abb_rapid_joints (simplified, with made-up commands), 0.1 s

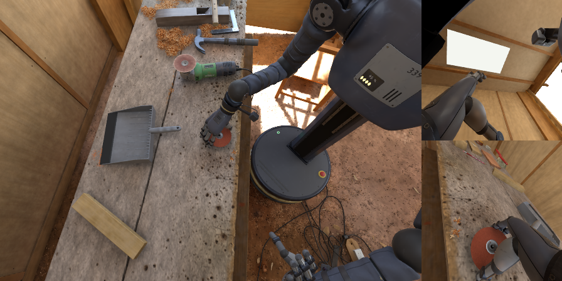R joints -11 12 5 122 16 -75 4, 428 -262 23, 0 7 -100, 100 -1 0, 96, tips 14 -14 122, 22 101 126, 4 94 126, -13 94 121, -28 106 101. L joints 53 21 -74 36 25 107 69, 551 110 254, -17 -96 21, -4 -21 -98, 96, tips 15 36 106, 21 -129 107, 4 -130 108, -13 -131 104, -30 -124 84. Torso joints 720. Camera 659 -17 793, -23 -31 -92, -77 63 -1
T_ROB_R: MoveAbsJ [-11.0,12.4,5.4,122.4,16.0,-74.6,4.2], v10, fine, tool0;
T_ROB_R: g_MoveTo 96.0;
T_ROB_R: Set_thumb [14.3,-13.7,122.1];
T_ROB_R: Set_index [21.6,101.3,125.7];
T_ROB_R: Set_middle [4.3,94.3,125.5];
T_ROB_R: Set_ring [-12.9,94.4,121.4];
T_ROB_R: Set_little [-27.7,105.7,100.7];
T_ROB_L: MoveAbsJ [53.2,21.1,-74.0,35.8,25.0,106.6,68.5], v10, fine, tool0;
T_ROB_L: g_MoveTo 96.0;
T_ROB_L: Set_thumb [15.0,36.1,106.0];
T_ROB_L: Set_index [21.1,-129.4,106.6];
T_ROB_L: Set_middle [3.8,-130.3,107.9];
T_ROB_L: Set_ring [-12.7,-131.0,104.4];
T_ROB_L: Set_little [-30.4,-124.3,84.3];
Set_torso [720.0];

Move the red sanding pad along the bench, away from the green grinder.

T_ROB_R: MoveAbsJ [-11.1,12.4,5.3,122.3,16.0,-74.4,4.1], v10, fine, tool0;
T_ROB_R: g_MoveTo 81.3;
T_ROB_R: Set_thumb [14.0,2.1,125.1];
T_ROB_R: Set_index [19.7,91.3,127.7];
T_ROB_R: Set_middle [5.4,84.8,125.4];
T_ROB_R: Set_ring [-12.9,94.2,121.4];
T_ROB_R: Set_little [-27.7,105.1,101.5];
T_ROB_L: Set_thumb [14.3,36.6,106.4];
T_ROB_L: Set_index [21.1,-129.5,106.6];
T_ROB_L: Set_middle [3.9,-130.4,107.7];
T_ROB_L: Set_ring [-12.6,-130.8,104.6];
T_ROB_L: Set_little [-30.4,-125.2,83.0];
